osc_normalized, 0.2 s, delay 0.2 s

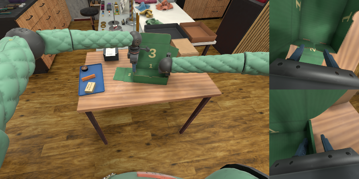R 808 -304 42, 57 -33 -75, -18 -94 27, 45. L 832 -64 82, 1 -1 -100, -98 20 -1, 66. Head -5 50. Camera 138 -8 667, 64 -5 -77, -8 -100 0

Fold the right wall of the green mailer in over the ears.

[-0.002, -0.002, -0.017, -0.014, 0.001, 0.006, 0.27, 0.000, 0.000, 0.000, 0.000, 0.000, 0.000, -0.24, 0.000, 0.000]
